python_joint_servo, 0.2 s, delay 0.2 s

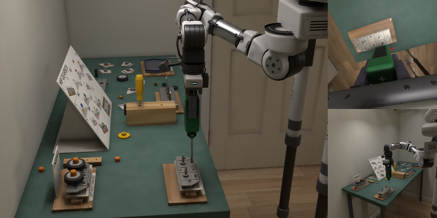R joints 50 105 -74 135 111 -90 -90, 543 117 226, 2 1 -100, -6 -100 -1, 42. Torso joints 649. Base. Camera 713 1332 781, -7 -91 -41, -100 8 -1
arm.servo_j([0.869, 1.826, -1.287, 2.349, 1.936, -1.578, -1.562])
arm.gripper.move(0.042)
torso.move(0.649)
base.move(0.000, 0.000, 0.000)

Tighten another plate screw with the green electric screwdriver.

arm.servo_j([0.869, 1.826, -1.282, 2.346, 1.938, -1.582, -1.564])
arm.gripper.move(0.032)
